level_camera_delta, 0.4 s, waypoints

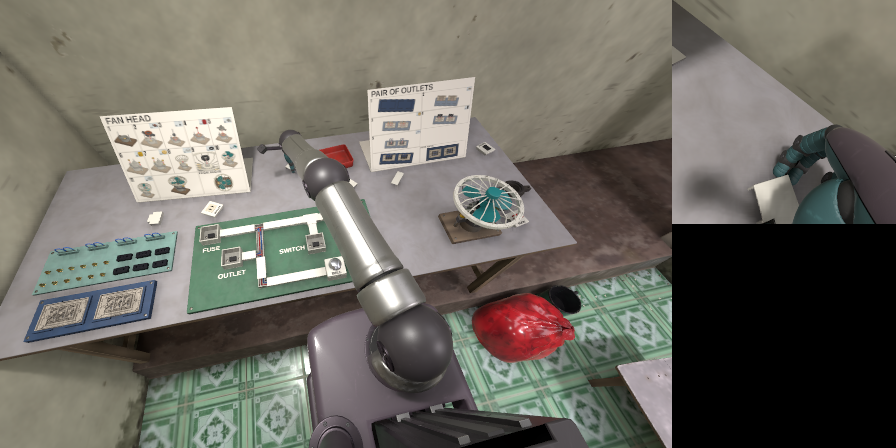R -179 773 799, 0 100 0, -17 0 99, 43, tips 15 17 124, 24 75 125, 7 76 125, -10 40 66, -21 39 59. Base. Camera 1607, 0 84 55, 100 0 0

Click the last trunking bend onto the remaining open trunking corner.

R500501500500500500481t500502500i499496500m500494500r500500500l500500500 B500500500
